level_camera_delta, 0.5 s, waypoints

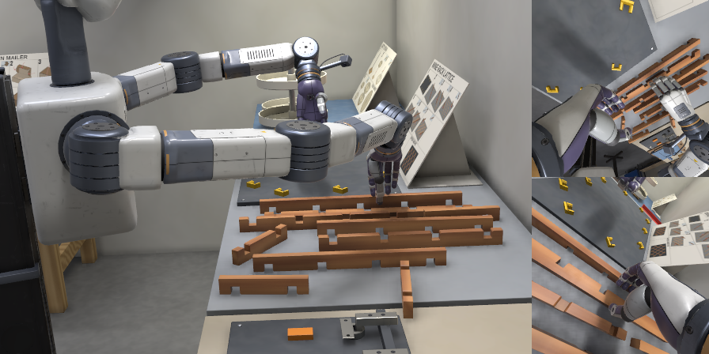R 226 545 1563, 0 100 0, 1 0 100, 38, tips 15 20 125, 21 73 125, 4 73 125, -12 74 122, -27 76 110. L 115 400 1699, 5 22 -97, -3 -97 -22, 42, tips 15 -18 125, 21 -75 126, 4 -75 125, -12 -76 122, -28 -78 109. Base. Camera 598, -2 30 95, 100 6 0

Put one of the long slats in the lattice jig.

R500535500500500500499t500500500i500500500r500500500 L500500500500500500501t500500500i500500500l500500500 B500500500
